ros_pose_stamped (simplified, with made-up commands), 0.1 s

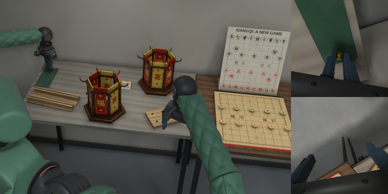R 499 -433 299, 0 -1 -100, 0 100 -1, 110. L 831 555 35, 0 0 -100, 13 99 0, 16. Base. Camera -432 -790 1256, 68 37 -63, 51 -86 4
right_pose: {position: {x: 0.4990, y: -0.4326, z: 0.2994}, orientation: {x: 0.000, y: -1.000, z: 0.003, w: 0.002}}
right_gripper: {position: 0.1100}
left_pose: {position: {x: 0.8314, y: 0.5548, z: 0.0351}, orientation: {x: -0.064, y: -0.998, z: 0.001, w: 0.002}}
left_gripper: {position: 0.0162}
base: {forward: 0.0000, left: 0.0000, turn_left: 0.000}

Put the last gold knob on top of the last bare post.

right_pose: {position: {x: 0.4988, y: -0.4326, z: 0.2996}, orientation: {x: 0.000, y: -1.000, z: 0.003, w: 0.002}}
left_pose: {position: {x: 0.8263, y: 0.5408, z: 0.0663}, orientation: {x: -0.065, y: -0.998, z: 0.001, w: 0.001}}
left_gripper: {position: 0.0000}
base: {forward: 0.0001, left: -0.0001, turn_left: 0.000}
